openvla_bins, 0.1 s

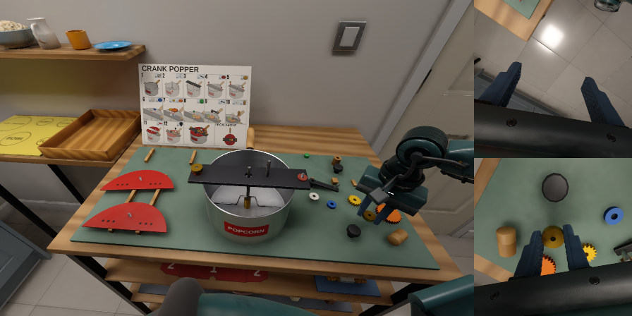R 327 140 482, 0 76 65, -76 -42 50, 26. L -427 109 304, 1 76 65, 31 62 -72, 78. Base. Head -13 41. Camera 1313, 0 -76 -65

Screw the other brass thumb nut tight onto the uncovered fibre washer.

120 114 120 128 112 115 0 128 128 128 128 128 128 180 128 128 128 128 128
